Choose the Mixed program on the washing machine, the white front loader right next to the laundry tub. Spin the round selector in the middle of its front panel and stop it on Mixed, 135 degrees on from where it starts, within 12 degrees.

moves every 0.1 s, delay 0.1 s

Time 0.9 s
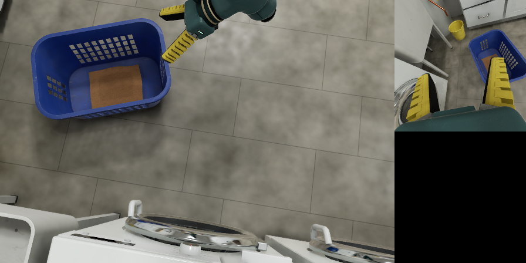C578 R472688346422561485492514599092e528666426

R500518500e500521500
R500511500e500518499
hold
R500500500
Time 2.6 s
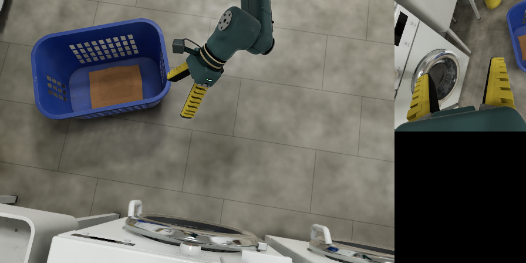C578 R482700307446567450464536586092e528681404

R511508448487488493500
R511508449487489493500
R511508450486489492500
R511507451485490492500
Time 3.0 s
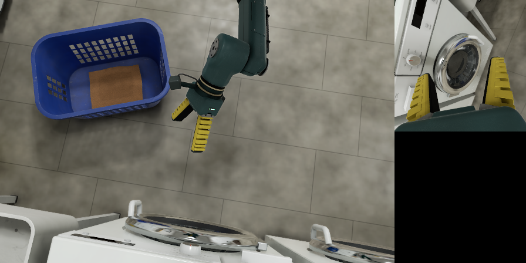C578 R486704284464561430456555571092e528684393

R510507454485491493500
R509506455484492493500
R508506457483493493500
R507506459483494493500
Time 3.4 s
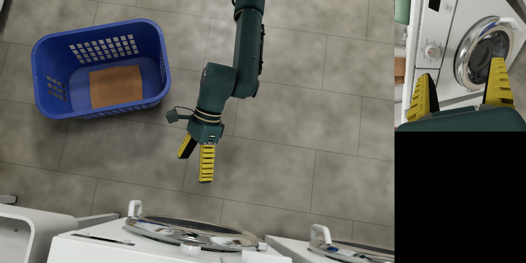C578 R491707263480546414455574550092e527685382

R506505462483496492500
R505504465483497492500
R504503469483499493500
R502502472484501493500
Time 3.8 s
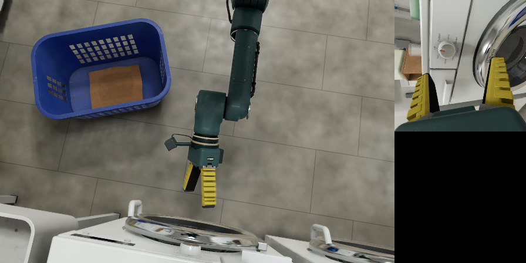C578 R493709247489524404462588527092e525686371

R501502476485503492500
R500501480486504493500
R500501487489504495500
R499500493493504497500
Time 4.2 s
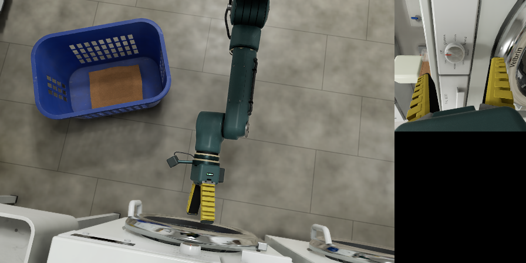C578 R494709237486504401472596508092e525684362

R499501497
hold
hold
hold
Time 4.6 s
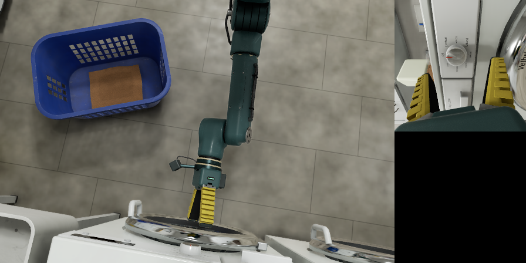C578 R493709235483500401474596505092e525684360

R494497490500500499477
R489494479
R489493471
R491497473
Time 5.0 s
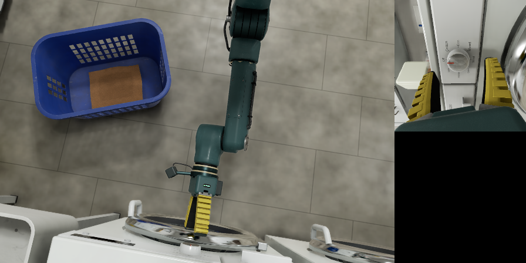C578 R490707227483500401475597504070e523681351

R494500481
R496500487
R498500493
hold
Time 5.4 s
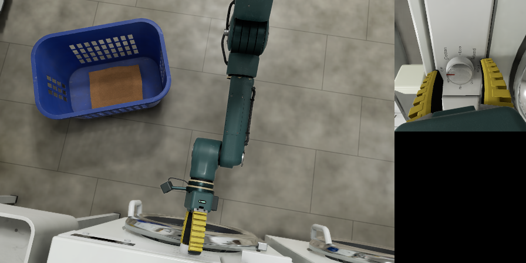C578 R488707221483500401475597504070e522676343

hold
hold
R500500500500500500460
R500500500500500500460
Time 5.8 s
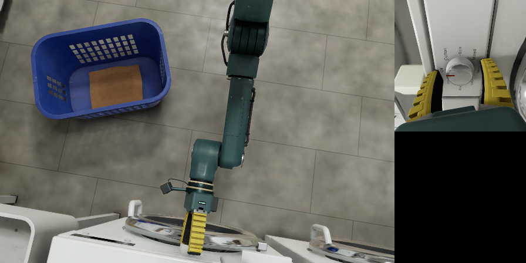C578 R488707221483500401475597505070e522677343

R500500500500500500460
R500500500500500500460
R500500500500500500460
R500501500500500500490
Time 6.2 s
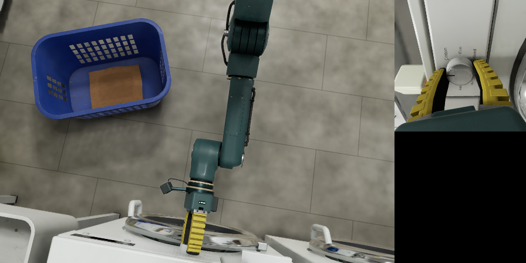C578 R488707221483500401475597505045e522677343

R500501499500500499490
R500501499498500490490
R500501499496500480490
R500501499495500468500
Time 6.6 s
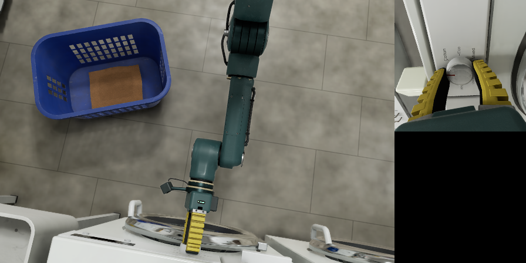C578 R488707221483500401489599502045e522677343

R500500499493500459500
R500500499492500455500
R500500499492500454500
R500500499491500454500
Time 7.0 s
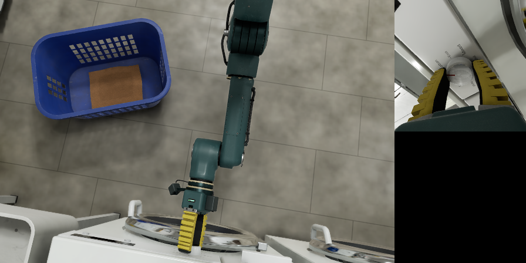C578 R488707221483501401552585492045e522677343

R500500499491500455500
R500500499492500454500
R500500499492501454500
R499500499492501455500
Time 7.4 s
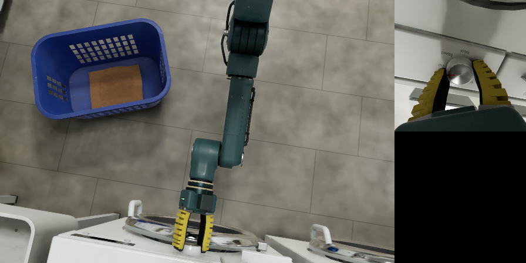C578 R488707221484501401594531485045e522677343

R499500499492501456500
R499500499492501457500
R499500499492501461500
R499500499494501470500
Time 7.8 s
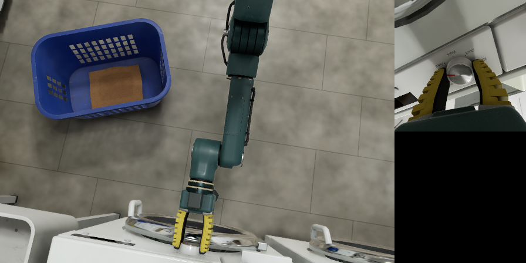C578 R489707221484500401593468485045e522677343

R499500499496501479500
R499500499498501489500
hold
hold
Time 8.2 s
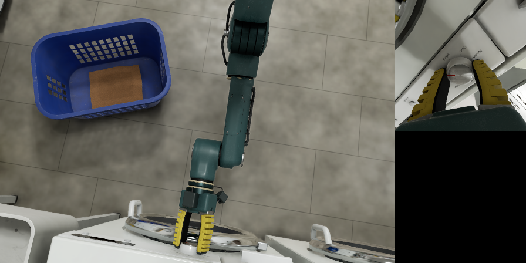C578 R489707221484500401585450486045e522677343

R499500500500501500540
R499500501500501500540
R499500502500501500540
R500501506500500500540
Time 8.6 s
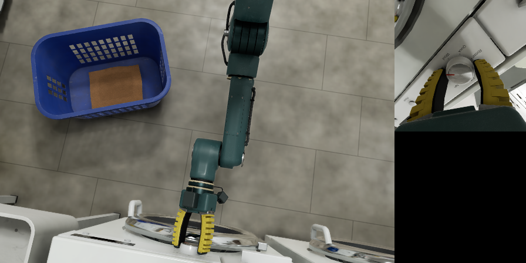C578 R488707222483500401585450485063e522677344

R502500517500500500529
R505500530
R508502544
R509501550
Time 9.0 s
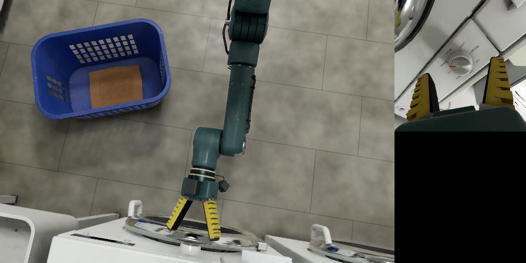C578 R490707234483500401585449485092e524684359

R508499548
R507499539
R505498521
hold
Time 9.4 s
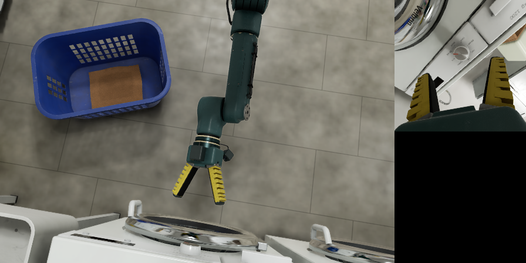C578 R493707251483500401585450485092e526687377

R501499498
hold
hold
hold
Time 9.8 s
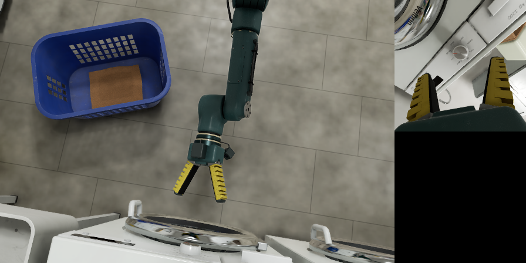C578 R493707250483500401585450485092e526686377

hold
hold
hold
hold
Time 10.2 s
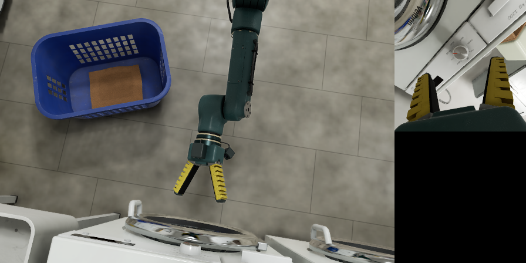C578 R493707250483500401585450485092e526686377

hold
hold
hold
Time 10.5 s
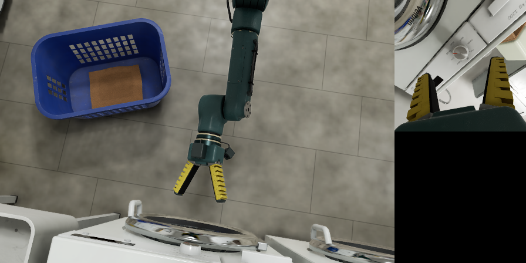C578 R493707250483500401585450485092e526686377

hold
hold
hold
hold
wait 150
done
